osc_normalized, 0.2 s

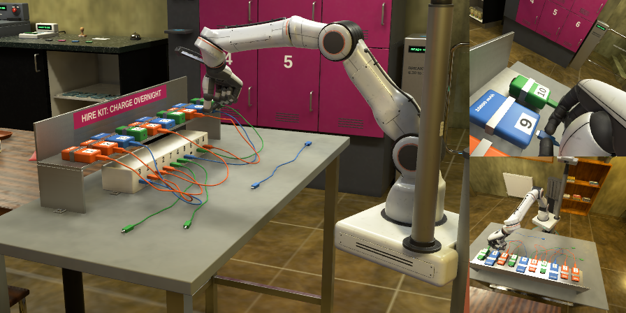R 793 73 945, 18 6 -98, 38 -92 1, 0, tips 25 52 154, 26 80 156, 9 64 89, -15 62 79, -31 60 72. Base. Camera -797 1453 1401, 70 -66 -28, -68 -73 0

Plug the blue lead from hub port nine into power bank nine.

[-0.029, -0.011, 0.004, -0.001, 0.007, 0.021, 1.00, 0.003, -0.006, 0.006, 0.004, 0.009, 0.007, 0.000, 0.000, 0.000, 0.000, 0.000, 0.000, 0.000, 0.000, 0.000, 0.003, 0.001, 0.001]
